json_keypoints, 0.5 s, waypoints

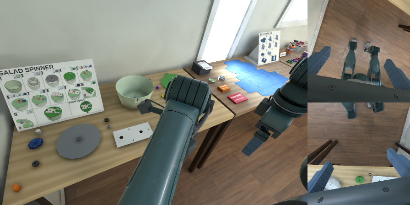R 272 -94 353, 0 0 -100, 0 100 0, 110. L 397 125 322, 0 0 -100, 0 -100 0, 110. Base. Camera 296 309 695, 51 -53 -68, -67 -74 9
{"right": {"points": [272.2, -94.5, 473.1, 272.2, -159.3, 353.0, 272.2, -29.3, 353.2]}, "left": {"points": [397.3, 124.8, 442.3, 397.4, 59.8, 322.3, 397.4, 189.8, 322.3]}, "base": [0.0, 0.0, 0.000]}

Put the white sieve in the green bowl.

{"right": {"points": [272.1, -94.4, 454.8, 272.2, -159.2, 334.7, 272.1, -29.2, 334.9]}, "left": {"points": [396.9, 124.7, 423.8, 397.1, 59.7, 303.8, 397.1, 189.7, 303.8]}}
